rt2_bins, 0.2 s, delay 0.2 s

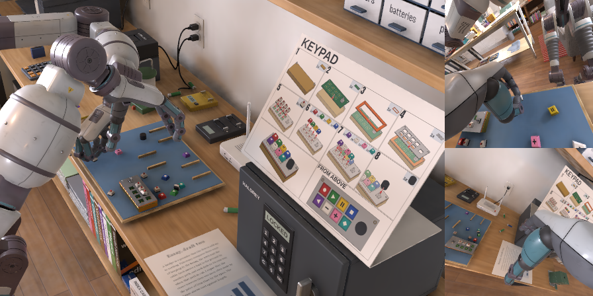R 498 -545 340, 0 0 -100, 100 0 0, 119, tips 21 -14 152, 30 130 154, 6 130 155. L 443 -181 54, -2 0 -100, 88 48 -1, 0, tips 24 -49 133, 28 -68 135, 9 -56 79. Camera 243 -1536 1018, 34 75 -57, 92 -40 1

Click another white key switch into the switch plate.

0 128 128 128 128 128 128 0 128 128 128 128 128 128 128 128 128 142 92 135 129 130 118 255 128 128 128 128 128 128 128 128 128
